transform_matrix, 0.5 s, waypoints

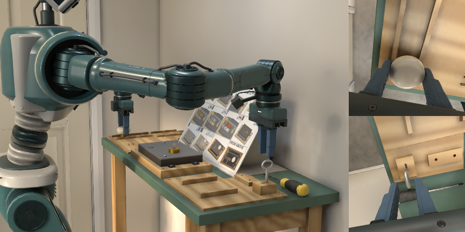R 524 -363 116, 1 0 -100, -2 100 0, 26. L 359 370 31, 0 0 -100, 0 -100 0, 51. Base. Camera -223 -1514 477, 38 90 -20, 92 -39 0
right matrix: -1.000 -0.018 0.013 0.524 -0.018 1.000 0.003 -0.363 -0.013 0.003 -1.000 0.116; gripper: 0.026
left matrix: 1.000 -0.004 -0.004 0.359 -0.004 -1.000 -0.001 0.370 -0.004 0.001 -1.000 0.031; gripper: 0.051
base: 0.000 0.000 0.000

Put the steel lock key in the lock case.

right matrix: -1.000 -0.010 0.004 0.527 -0.010 1.000 0.006 -0.363 -0.004 0.006 -1.000 0.092; gripper: 0.018
left matrix: 1.000 -0.004 -0.004 0.362 -0.004 -1.000 0.000 0.344 -0.004 0.000 -1.000 0.070; gripper: 0.041
